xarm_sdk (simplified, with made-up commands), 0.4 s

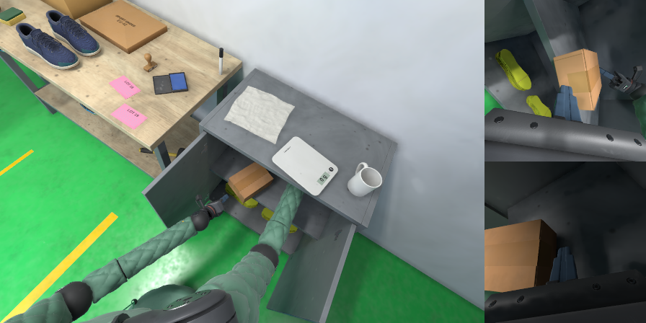R 621 -775 560, 55 43 -72, 47 -87 -16, 0. L 530 -470 537, 49 -77 -40, -26 -57 78, 0. Camera 136 -289 1682, 43 -25 -87, -33 -94 11
right.set_servo_cartesian([620.7, -775.5, 559.9, -167.4, -42.5, 19.7])
right.set_gripper_position(0)
left.set_servo_cartesian([530.3, -469.9, 536.6, 117.3, -28.4, 18.5])
left.set_gripper_position(0)

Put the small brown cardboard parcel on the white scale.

right.set_servo_cartesian([612.5, -735.5, 547.0, -164.7, -43.2, 18.4])
left.set_servo_cartesian([536.2, -478.3, 536.0, 117.3, -28.4, 18.5])
